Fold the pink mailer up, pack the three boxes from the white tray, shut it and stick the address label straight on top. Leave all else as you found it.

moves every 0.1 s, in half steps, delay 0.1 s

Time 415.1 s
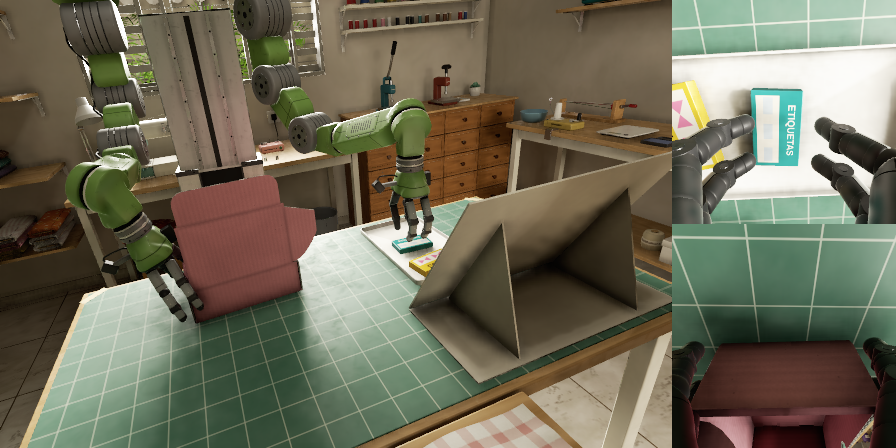C524 R410599410532594513461501592126t519426647i518574646m482580643r482424645e364537475 L530599455499600500472500596045t518531646i518470646m482470646r482531646e473545506

Rm500453510 L498532501r500503501
L498526501r500501500
Rm500453510r500541510 L498526505i500496501m500496501
Li500494502m500494502
Li500493502m500493502
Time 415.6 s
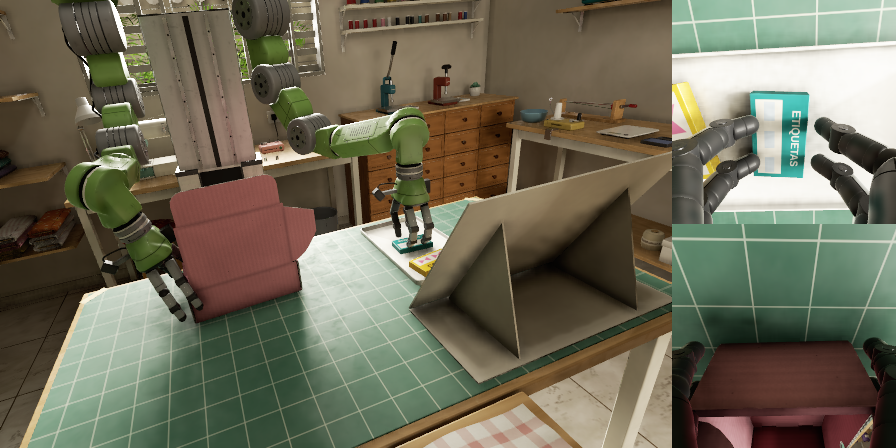C524 R410599411532594513461500592126t519426647i518574646m482577644r482422644e364537474 L530602455501600498472502596045t518533646i518471645m482471645r482533647e473546507

Rm500456510 Li500493503m500493503
Lt500496500i500500502m500501502r500496500
Rm500457510 Lt500490500i500507502m500507502r500490500
Rr500544510 Lt500488500i500509502m500509502r500488500
Rm500457510r500545510 Lt500489500i500509501m500510501r500488500
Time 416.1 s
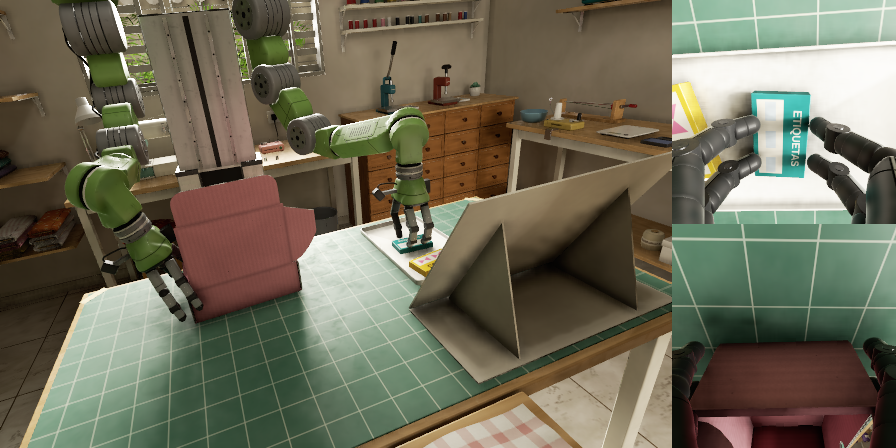C524 R409599411532594513461500592126t519426647i518574646m482578644r482421644e364537474 L530602454501600497472503596040t518528647i518472645m482473645r482529647e473546507

Lt500498499i500501500m500502500r500497499
Lt500494498i500511497m500511497r500488496
Rm500457510 L494526508t500489496i500518495m500518495r500482494
Lt500487496i500520494m500520494r500479493
L495512504i500514496
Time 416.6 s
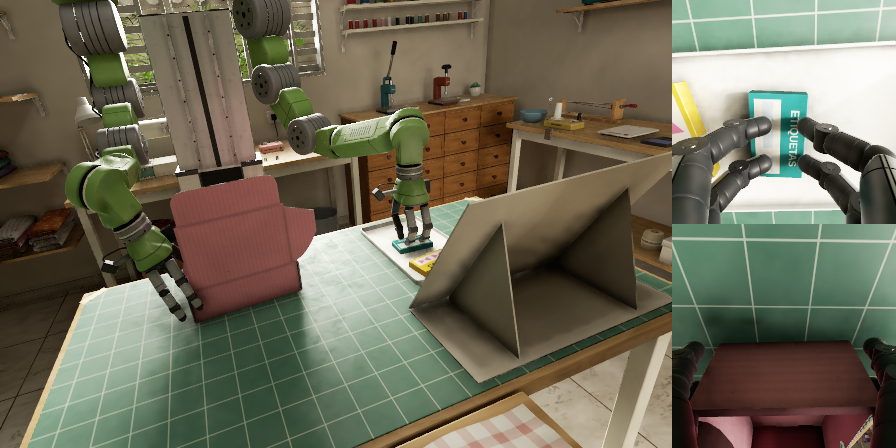C524 R410599411532594513461500592126t519426647i518574646m482578644r482422644e364537474 L530602455501600498471502596020t518518645i518482644m482482644r482521645e473546507

Rm500458510 L497484499503502501500t500496499i500506499m500506499
L487456500500508500500t500503501i500499501m500498501r500496499
Rm500458511r500543510 L459440504500518500500t500509505i500489506m500489506r500511506
L427440509500530500500
L419452510502534499500r500509504
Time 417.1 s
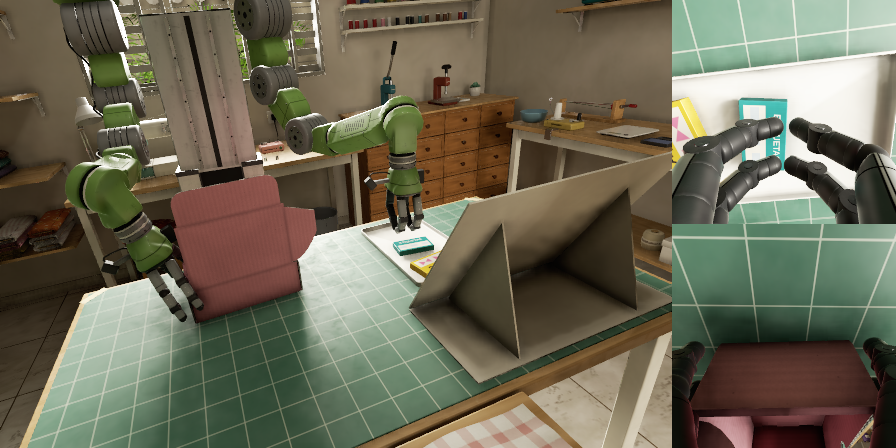C524 R410599410532594513461501592126t519426647i518574646m482579644r482423645e364537475 L524594456500600499481501598009t518514645i518489644m482488644r482511644e471546508

Rr500542510 L449476506
L484494502501506502500r500501500
Rm500456511
hold
R500500500500500500500 L498500501500500500500
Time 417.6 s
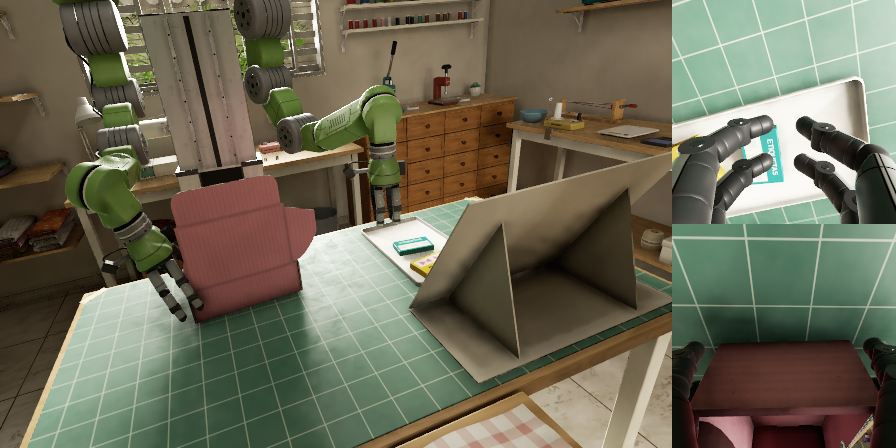C524 R410599410532594513461500592126t519426647i518574646m482580644r482423645e364537475 L516590457500600500493500600018t518517647i518483646m482483646r482517647e465546511

Rm500455511 L498498501
hold
R499504503
Rm500454511
R499508504 L487496505500504500500
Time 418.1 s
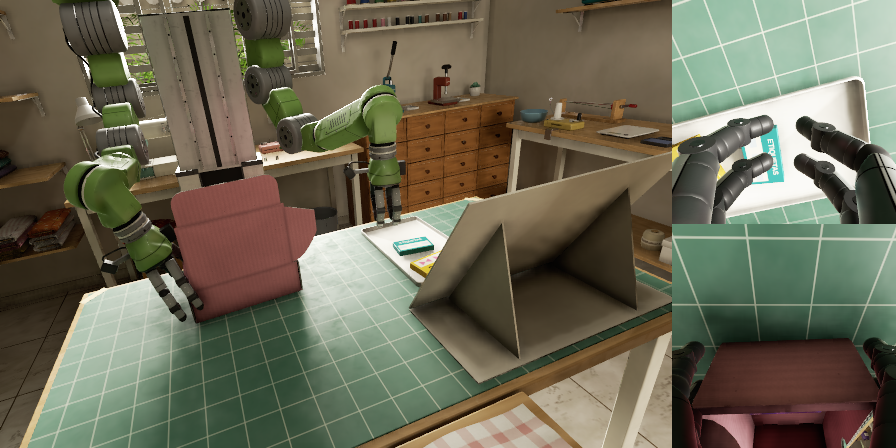C524 R410599410532594514461499592126t519426647i518574646m482580644r482425646e364537474 L516590457500600500493500600018t518517647i518483646m482483646r482517647e465546511

R499516509m500454510 L467488508500514500500
R497520510496498499500 L440478505500526500500
L413474499500540500500
Rm500454510r500541509 L397478486500552500500
L394486466503558501500
